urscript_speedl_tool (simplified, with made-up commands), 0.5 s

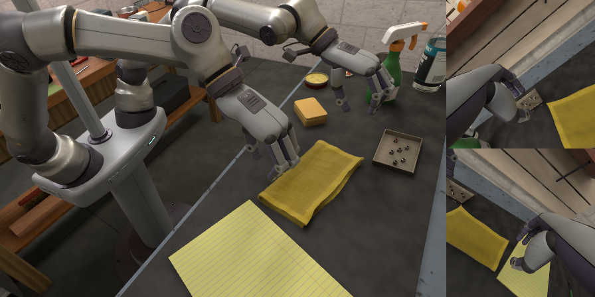R 42 368 355, 4 100 -4, 73 -6 -68, 40, tips 17 23 137, 25 80 138, 5 80 138, -14 80 134. L 263 382 510, 23 95 -20, -74 30 60, 40, tips 16 -23 137, 25 -79 138, 5 -80 137, -14 -80 134. Camera 515, -8 68 73, 99 12 0

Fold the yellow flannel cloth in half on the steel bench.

halt
